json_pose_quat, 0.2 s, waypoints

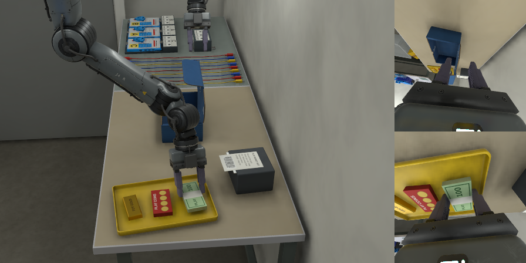R 351 -416 29, 6 -36 -93, 99 16 0, 53. L 435 149 209, -3 -55 -84, 100 -4 -1, 42. Base. Camera 254 -1438 913, 9 83 -56, 99 -11 0
{"right": {"position": [0.351, -0.416, 0.029], "rotation": [0.139, 0.638, 0.748, -0.120], "gripper": 0.053}, "left": {"position": [0.435, 0.149, 0.209], "rotation": [0.194, 0.690, 0.665, -0.208], "gripper": 0.042}, "base": [0.000, 0.000, 0.000]}

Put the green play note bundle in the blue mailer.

{"right": {"position": [0.350, -0.400, 0.071], "rotation": [0.142, 0.621, 0.762, -0.117], "gripper": 0.051}, "left": {"position": [0.436, 0.150, 0.210]}}
